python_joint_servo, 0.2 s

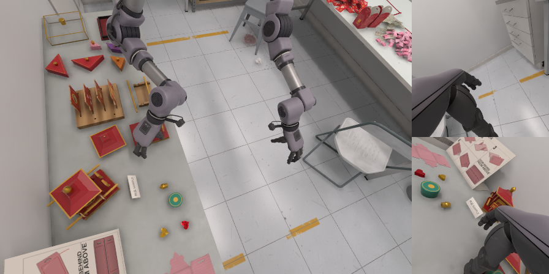R joints -22 27 108 -12 -83 87, 304 -492 879, -3 1 -100, 26 -97 -1, 82, tips 15 -2 125, 25 95 126, 5 95 125, -11 40 65, -27 38 59. L joints 30 -16 45 155 41 -162, 609 -15 814, 0 0 -100, -100 0 0, 96, tips 15 12 123, 26 -105 124, 5 -106 125, -16 -106 122, -40 -102 103. Torso joints 568. Base. Camera 609 -538 1570, -29 32 -90, 58 81 10
right.servo_j([-0.381, 0.468, 1.893, -0.203, -1.448, 1.512])
right.gripper.move(0.082)
right.move_thumb(0.015, -0.002, 0.125)
right.move_index(0.025, 0.095, 0.126)
right.move_middle(0.005, 0.095, 0.125)
right.move_ring(-0.011, 0.040, 0.065)
right.move_little(-0.027, 0.038, 0.059)
left.servo_j([0.532, -0.282, 0.780, 2.701, 0.710, -2.831])
left.gripper.move(0.096)
left.move_thumb(0.015, 0.012, 0.123)
left.move_index(0.026, -0.105, 0.124)
left.move_middle(0.005, -0.106, 0.125)
left.move_ring(-0.016, -0.106, 0.122)
left.move_little(-0.040, -0.102, 0.103)
torso.move(0.568)
base.move(0.000, 0.000, 0.000)

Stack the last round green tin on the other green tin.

right.servo_j([-0.187, 0.412, 1.739, -0.233, -1.445, 1.419])
right.move_ring(-0.011, 0.040, 0.066)
left.servo_j([0.531, -0.282, 0.780, 2.703, 0.710, -2.832])
